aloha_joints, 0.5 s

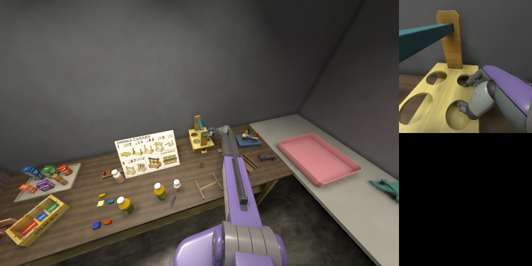R joints 24 76 234 51 -51 -23, 820 -175 88, 13 60 -79, 98 -22 -1, 10, tips 13 27 121, 19 71 123, 7 33 70, -8 29 64, -17 31 56. Torso joints 691. Base. Camera 36 144 897, 70 -23 -67, -31 -95 0
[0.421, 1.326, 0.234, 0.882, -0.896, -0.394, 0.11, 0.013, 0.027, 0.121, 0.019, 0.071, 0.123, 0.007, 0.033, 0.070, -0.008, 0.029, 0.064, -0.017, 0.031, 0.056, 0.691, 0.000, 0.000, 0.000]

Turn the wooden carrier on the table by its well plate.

[0.373, 1.295, 0.160, 0.728, -0.590, -0.049, 0.00, 0.020, 0.056, 0.109, 0.020, 0.038, 0.113, 0.007, 0.033, 0.070, -0.008, 0.029, 0.063, -0.016, 0.031, 0.057, 0.691, 0.000, 0.000, 0.000]
